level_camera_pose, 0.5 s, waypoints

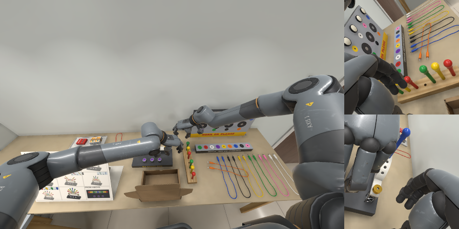R 59 578 446, 0 100 -1, -95 0 30, 44, tips 16 16 123, 26 77 125, 6 77 124, -13 40 66. L 7 578 334, -1 100 0, -93 -1 -37, 44, tips 17 -17 123, 26 -77 125, 6 -77 125, -13 -40 67. Base. Camera 782, 0 67 74, 100 0 0
R515644361500600499405500530044t500500500i500500500m500500500r500500500 L502644334499600500407499463044t500500500i500500500m500500500r500500500 B500500500

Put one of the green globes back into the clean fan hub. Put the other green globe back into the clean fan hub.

R527658363500600499403501522044t500501500i500500499 L528657331500600500404500472044
